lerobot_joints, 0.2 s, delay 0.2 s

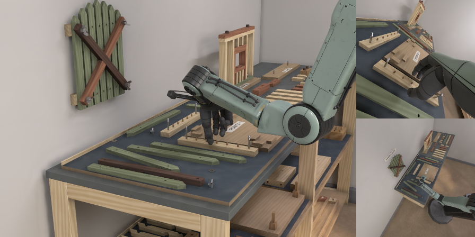R joints 42 14 92 -44 -94 71, 374 -456 62, -7 -12 -99, -51 -85 14, 42, tips 20 25 149, 31 87 150, 8 87 150, -13 48 80. Torso joints 726. Base. Camera 519 1037 580, -2 -96 -29, -100 3 -2
{"j1.pos": 41.6, "j2.pos": 14.3, "j3.pos": 91.6, "j4.pos": -43.9, "j5.pos": -93.9, "j6.pos": 71.1, "grip.pos": 37, "thumb_x.pos": 19.7, "thumb_y.pos": 25.5, "thumb_z.pos": 149.1, "index_x.pos": 30.7, "index_y.pos": 86.8, "index_z.pos": 149.9, "middle_x.pos": 8.1, "middle_y.pos": 86.6, "middle_z.pos": 150.2, "ring_x.pos": -13.1, "ring_y.pos": 48.3, "ring_z.pos": 79.8, "t1.pos": 726.4, "forward.pos": 0.0, "left.pos": 0.0, "turn_left.pos": 0.0}

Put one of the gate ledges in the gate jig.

{"j1.pos": 41.5, "j2.pos": 14.0, "j3.pos": 91.5, "j4.pos": -44.2, "j5.pos": -93.6, "j6.pos": 71.4, "grip.pos": 37, "thumb_x.pos": 19.5, "thumb_y.pos": 25.7, "thumb_z.pos": 149.1, "index_x.pos": 30.8, "index_y.pos": 86.7, "index_z.pos": 149.9, "middle_x.pos": 8.1, "middle_y.pos": 86.5, "middle_z.pos": 150.2, "ring_x.pos": -13.1, "ring_y.pos": 48.3, "ring_z.pos": 80.1, "t1.pos": 726.4, "forward.pos": 0.2, "left.pos": 0.0, "turn_left.pos": 0.0}
